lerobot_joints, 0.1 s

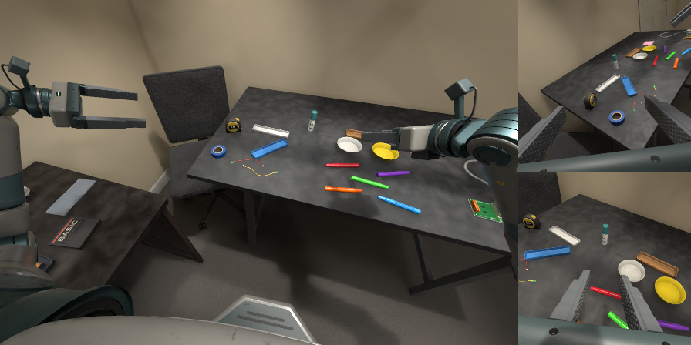R joints 44 45 -21 137 -128 92 37, 604 -226 223, 74 32 -60, 36 -93 -6, 48. L joints 14 53 29 109 103 -84 143, 555 446 264, 61 -70 -37, -77 -63 -9, 128. Torso joints 598. Camera 130 14 560, 64 12 -76, 18 -98 0
{"right_j1.pos": 43.6, "right_j2.pos": 44.7, "right_j3.pos": -21.3, "right_j4.pos": 137.4, "right_j5.pos": -128.5, "right_j6.pos": 91.8, "right_j7.pos": 37.4, "right_grip.pos": 37, "left_j1.pos": 14.3, "left_j2.pos": 52.9, "left_j3.pos": 29.1, "left_j4.pos": 108.6, "left_j5.pos": 103.3, "left_j6.pos": -83.5, "left_j7.pos": 143.0, "left_grip.pos": 100, "t1.pos": 598.3}

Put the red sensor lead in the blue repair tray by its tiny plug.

{"right_j1.pos": 53.5, "right_j2.pos": 34.2, "right_j3.pos": -37.8, "right_j4.pos": 137.9, "right_j5.pos": -140.5, "right_j6.pos": 106.0, "right_j7.pos": 53.6, "right_grip.pos": 25, "left_j1.pos": 14.2, "left_j2.pos": 52.9, "left_j3.pos": 29.2, "left_j4.pos": 108.6, "left_j5.pos": 103.4, "left_j6.pos": -83.5, "left_j7.pos": 143.0, "left_grip.pos": 100, "t1.pos": 597.7}
